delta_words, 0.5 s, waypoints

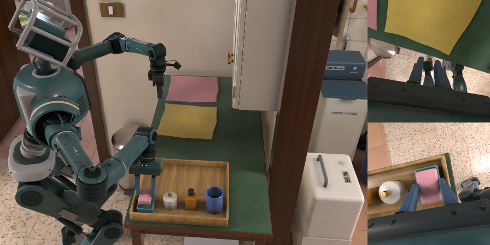R -155 1037 1008, -5 91 -42, -100 -1 9, 43. L -124 952 1533, 0 100 0, -2 0 -100, 23. Base. Camera 1116, -1 59 81, 100 2 0

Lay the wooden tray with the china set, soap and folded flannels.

R right 2 down 9 near 3 tipaway 0 close 10 L close 1 B500500500
